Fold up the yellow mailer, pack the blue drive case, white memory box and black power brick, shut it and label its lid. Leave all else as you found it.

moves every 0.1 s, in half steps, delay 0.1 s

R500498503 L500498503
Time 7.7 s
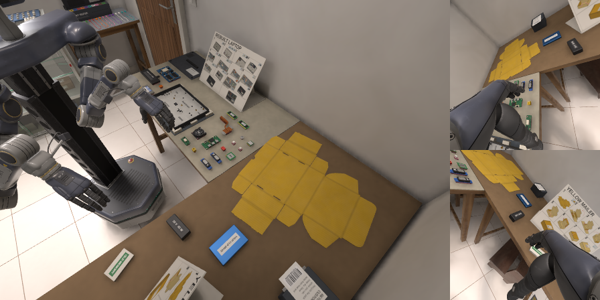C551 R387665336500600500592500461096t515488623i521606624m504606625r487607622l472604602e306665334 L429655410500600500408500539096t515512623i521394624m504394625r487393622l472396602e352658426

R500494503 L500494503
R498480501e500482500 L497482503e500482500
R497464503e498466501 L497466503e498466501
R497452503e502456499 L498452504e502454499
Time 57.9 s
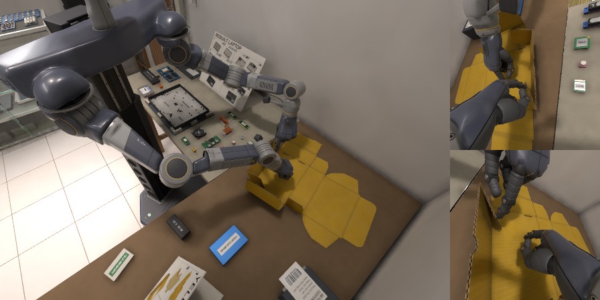C551 R554700377492600499595508529000t533578594i529610622m505540564r490537559l478537555e464632339 L560685418504595531513469594000t533422594i529389621m505459564r490463559l478462554e510643475

Ri499493502 L514496499
L541490497
L561486504
Ri500495501 L572486522
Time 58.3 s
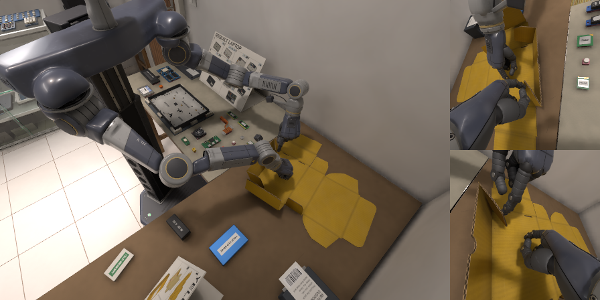C551 R554700377492600499595508529000t533578594i529610622m505540564r490537559l478537555e464632339 L566684418504595531513469594000t533422594i529390621m505459564r490463559l478462554e511641474

Ri500497501 L563492544
Ri500496501 L539504561
L508512559
L479516546e478518539
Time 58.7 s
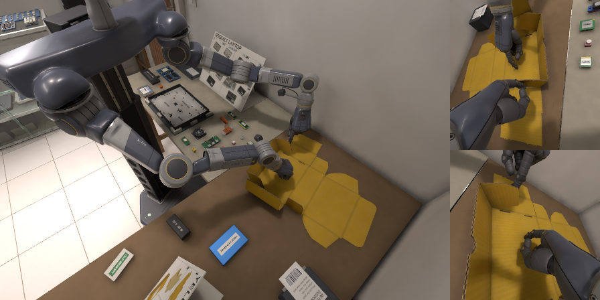C551 R554700377492600499595508529000t533578594i529610621m505540564r490537559l478537555e464632339 L577683428504595530513469594000t533422594i529390621m505459564r490463559l478462554e516635472

L473514527
L486506509
hold
L500500497
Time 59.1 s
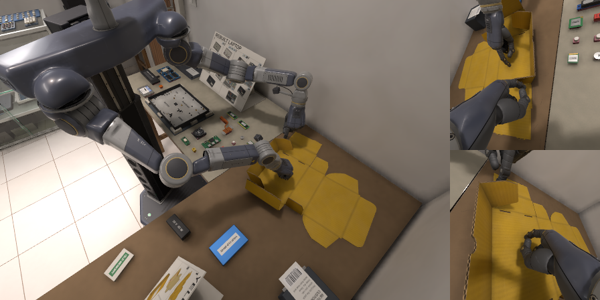C551 R554700377492600499595508529000t533578594i529610621m505540564r490537559l478537555e464632339 L573685433504595530513469594000t533422594i529390621m505459564r490463559l478462554e512638478

hold
R489508498 L493498502
R489482498 L480492507
R493466499 L472492504
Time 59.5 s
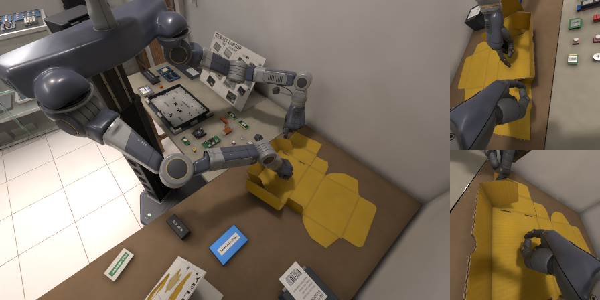C551 R554699377490599498595510529000t533578594i529611621m505540564r490537559l478537555e464632338 L572685433504595531513469594000t533422594i529390621m505459564r490463559l478462554e512638479

R500464497496498504500i499498501 L470494494500498500500
R497476492499494501500i500503499 L471494484501494499500
R489490485499492501500i500504499 L468498482500492500500
R485498475499488501500 L462500479500490500500
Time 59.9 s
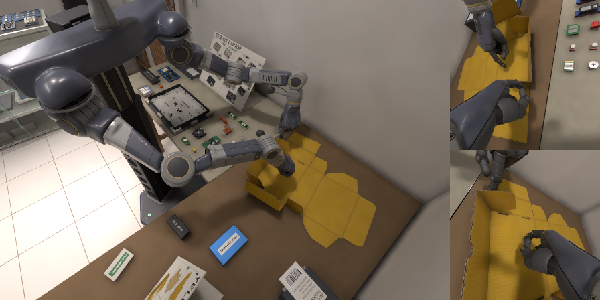C551 R554694376487599496594513532000t533578594i528607622m505540564r490537559l478537555e465629337 L566684432504595531510469595000t533422594i529391621m505459564r490463559l478462554e509642481

R482500470500486500500 L458500475500486500500
R479498467500486500500e485502472 L452498472500484500500i500499500
R477498466500484500500e486500474 L448498468500484500500
R481498464500484500500 L449500467500484500500
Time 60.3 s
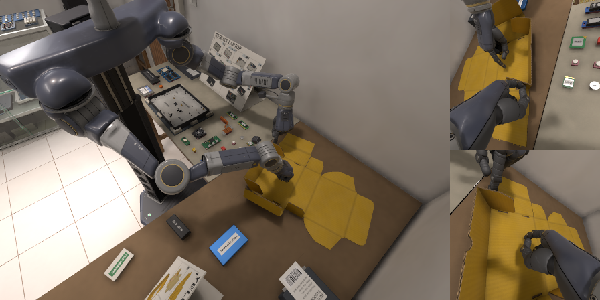C551 R550694369487599494590514541000t533578594i529610622m505540564r490537559l478537555e462630332 L557684426500595531500469595000t533422594i529391622m505459564r490463559l478462554e504647482

R483500465501484501500 L453500468500484500500
R486500468501486501500 L459500471500486500500
R487500472500488500500 L466500472500490500500i500498499e494508495
R489498479500492500500 L472498477500492500500
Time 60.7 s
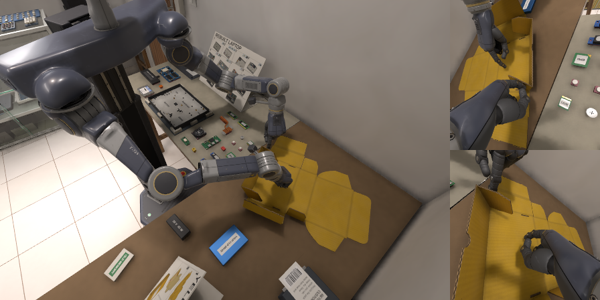C551 R547694362488599493585514551000t533578594i529610622m505540564r490537559l478537555e459631327 L547684419497595531489469595000t533422594i528391622m505459564r490463559l478462554e499652480

R492498485500494500500 L481498485500494500500
L504496501
R497500497 L535492521i501499500
R497508500 L561494528494494500500i501500500
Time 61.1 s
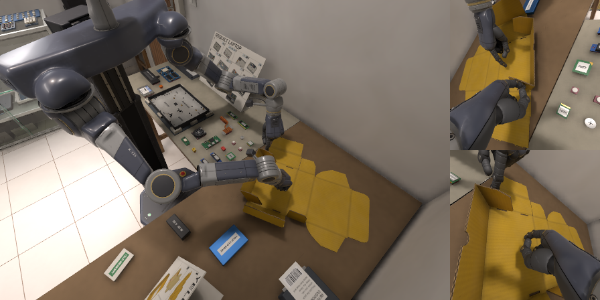C551 R546694359488599492583514555000t533578594i529610622m505540564r490537559l478537555e458631326 L547683418496595530486469594000t533422594i528389621m505459564r490463559l478462554e498652480

R497522500 L574502519487486499500
R496528499 L581510506481482497500i500501500
R491526498 L582514496477478495500
R491522495 L583516492476476494500
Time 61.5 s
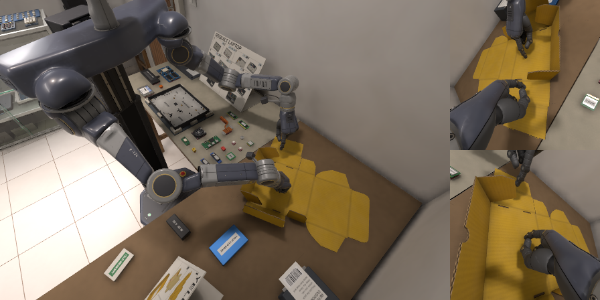C551 R546699359488599492583514555000t533578594i529610622m505540564r490537559l478537555e457633327 L566685420493598517473482595000t533422594i529390621m505459564r490463559l478462554e503649478

R488526495 L583516489473476494500
R488528495 L582520488473476494500
Ri500499500 L577526487476476494500e517492478
R493524499 L562536489480480495500e513494480
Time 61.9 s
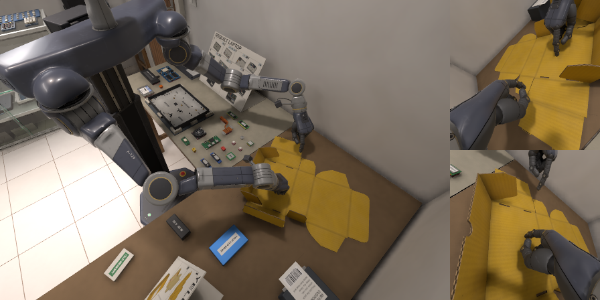C551 R545700358491599495583510555000t533578594i529613620m505540564r490537559l478537555e456635326 L582689417495600499458499591000t533422594i529390621m505459564r490463559l478462554e506647474

Ri499496501 L536550493
Ri499495502 L517544496
Ri499496502 L506522500
L500504500
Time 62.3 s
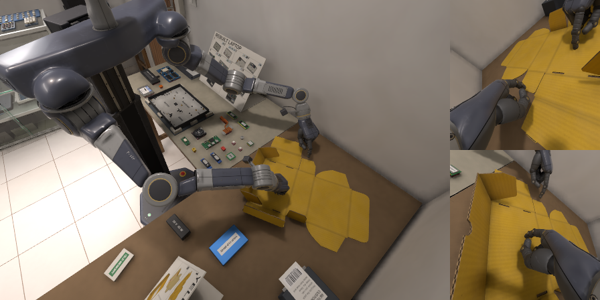C551 R545700358492600495583509555000t533578594i530613620m505540564r490537559l478537555e455636326 L589698416496600492452506588000t533422594i529390621m505459564r490463559l478462554e508646470

Ri498495502
Ri498494502
hold
R493522499i498493503
L501502499
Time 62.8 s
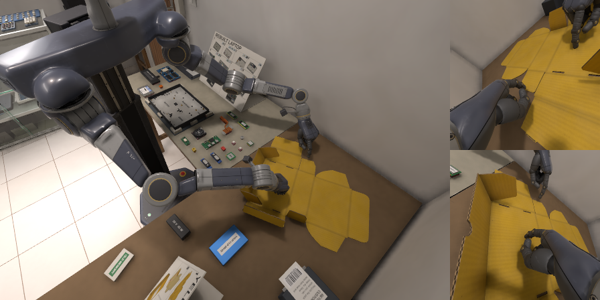C551 R546700358492600496583509555000t533578594i529612620m505540564r490537559l478537555e455636326 L589698416497600492452506588000t533422594i529390621m505459564r490463559l478462554e508647470

hold
Ri498493503
hold
Ri498492503
L500502503
L502514510
L504526517
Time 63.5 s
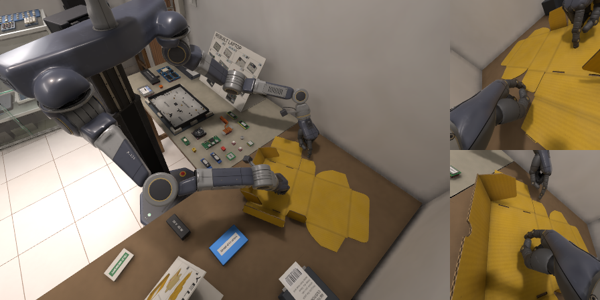C551 R546700359492600496583509555000t533578594i529611621m505540564r490537559l478537555e455636326 L589698416497600492452506588000t533422594i529390621m505459564r490463559l478462554e508647470

L503526511
Ri498492503 L502520504
Ri498491503 L500510497
L497504494
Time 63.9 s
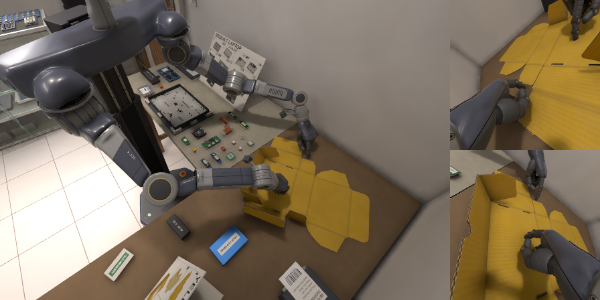C551 R546700359492600496583509555000t533578594i529611621m505540564r490537559l478537555e455635326 L590703419497600492452506588000t533422594i529390621m505459564r490463559l478462554e508647469

L494504489
L494504486
L492504485
L492504485
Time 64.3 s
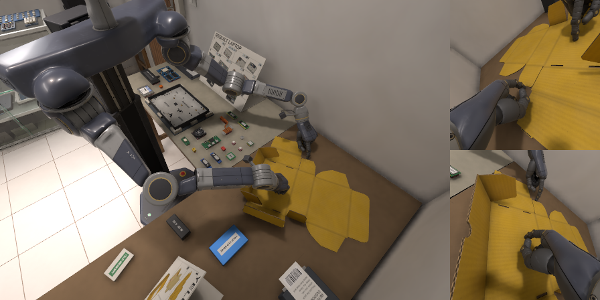C551 R546700359493600496583509555000t533578594i529610621m505540564r490537559l478537555e455635326 L589703417497600491452507587000t533422594i528391621m505459564r490463559l478462554e508647469

Ri499491502 L492498488
L494490489
L495482490
Ri498490503 L494476489
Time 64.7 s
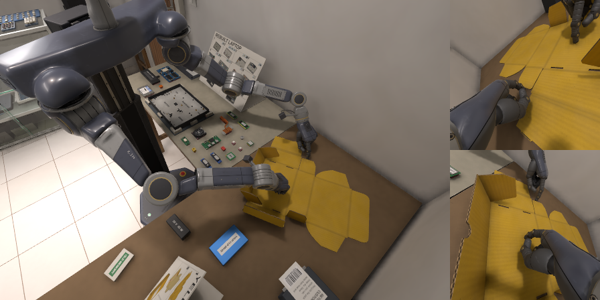C551 R546700359493600496583509555000t533578594i529610621m505540564r490537559l478537555e455635326 L589702416497600491451506587000t533422594i525394622m505459564r490463559l478462554e507648469

Ri498492503 L491470486i505495498
L489466482i506494498
L488462475i506493498
Ri498490503 L484462467i507492498
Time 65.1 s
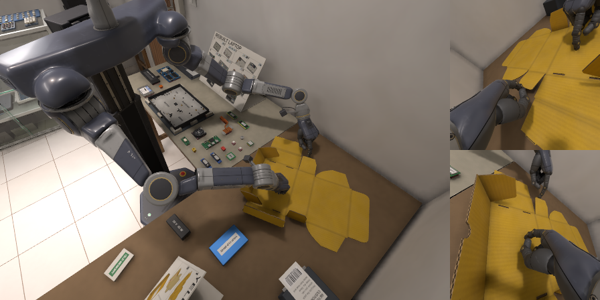C551 R546700359492600496583509555000t533578594i529610621m505540564r490537559l478537555e455635326 L588696415498600492451506587000t533422594i525395623m505459564r490463559l478462554e507648470

L480466457i507491497e506494500
Ri499490504 L475474447i508492497
L471486440i509489495
L470500438
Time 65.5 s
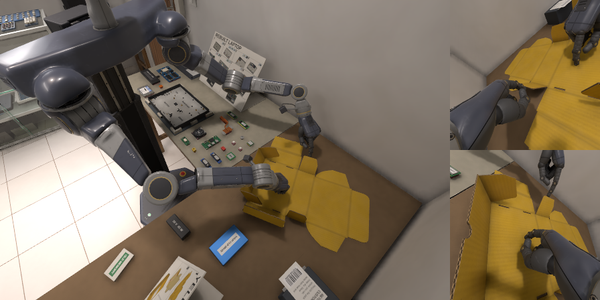C551 R546700359492600495583509555000t533578594i528610621m505540564r490537559l478537555e455635326 L585686406498599490451508587000t533422594i531389621m505459564r490463559l478462554e508647469

L475510439i504496498
L476516443i501499499
L478526453i500501500
L481536464i499502501
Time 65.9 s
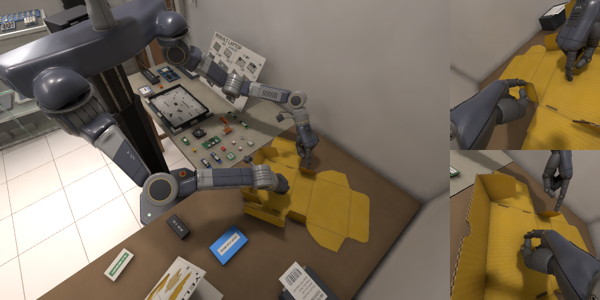C551 R546700358493600496583509555000t533578594i530611621m505540564r490537559l478537555e455636326 L579689394497600492452506588000t533422594i535383618m505459564r490463559l478462554e507649465

L488542475i497502501
L492542485i496504502
L497538492i496504502
L498530496i497504502
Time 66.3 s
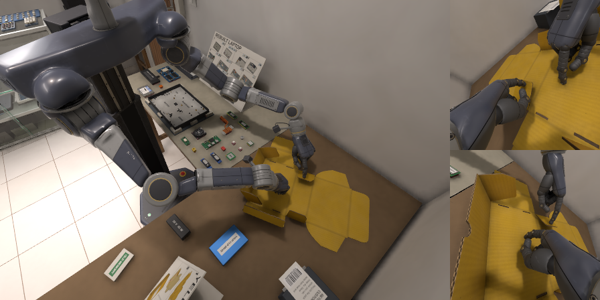C551 R546700359493600496583509555000t533578594i529610621m505540564r490537559l478537555e455635326 L577696389497600492452506588000t533422594i533384619m505459564r490463559l478462554e506651462

L500516497i497505502
L500502500i497506502
Ri497490503 L503474508i497506502e509490511
L508450518
